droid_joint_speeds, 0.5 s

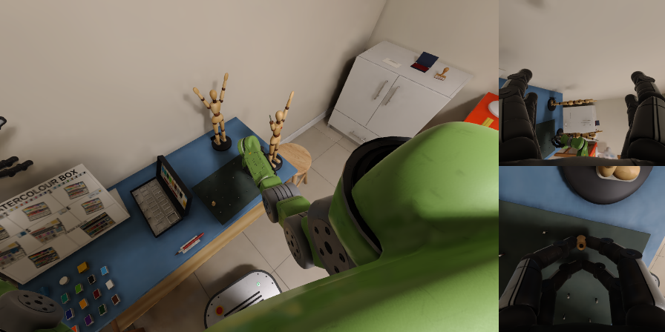R joints 12 15 22 43 146 87 -61, 556 -330 772, 7 -16 -99, -90 -44 0, 8, tips 18 -12 146, 18 12 146, -18 5 145, -18 -5 145. L joints 34 8 73 27 99 -89 121, 695 331 1247, 80 -58 -19, -3 -35 94, 126, tips 19 74 147, 18 -74 146, -18 -74 147, -18 74 147. Torso joints 804. Base. Head -30 56. Camera 96 -35 1639, 48 -28 -83, -50 -87 0

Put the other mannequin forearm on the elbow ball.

[-0.04, -0.38, 0.38, 0.41, -0.22, 0.36, 0.01, 1.00, 0.000, 0.000, 0.000, 0.000, 0.000, 0.000, 0.000, 0.000, 0.000, 0.000, 0.000, 0.000, 0.00, 0.00, 0.00, 0.00, 0.00, 0.00, 0.00, 0.00, 0.000, 0.000, 0.000, 0.000, 0.000, 0.000, 0.000, 0.000, 0.000, 0.000, 0.000, 0.000, 0.000, 0.000, 0.000, 0.000, 0.00, 0.00]
